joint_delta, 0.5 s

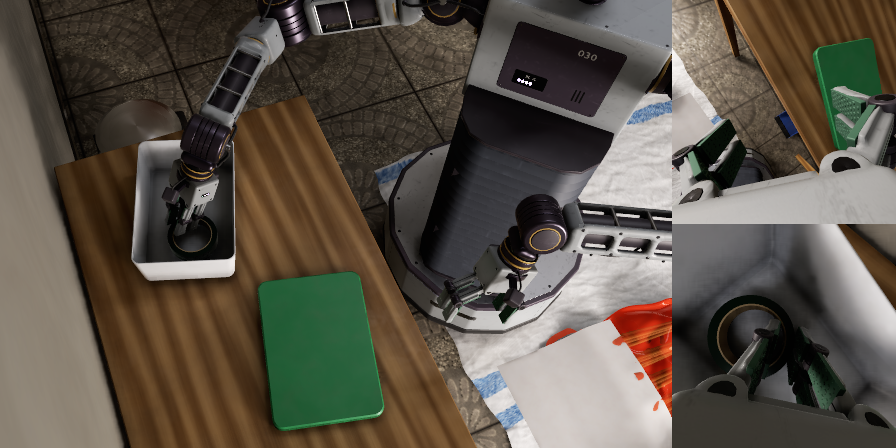R joints 30 68 -20 90 -122 83 35, 619 -610 50, 32 -18 -93, -48 -88 1, 21. L joints 96 32 -90 103 -104 74 -72, 622 -7 153, 40 -18 -90, 48 -80 37, 112. Torso joints 190. Camera 1203 -102 1362, -47 -14 -87, -38 92 5

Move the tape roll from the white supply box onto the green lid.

R601500501501514599481489
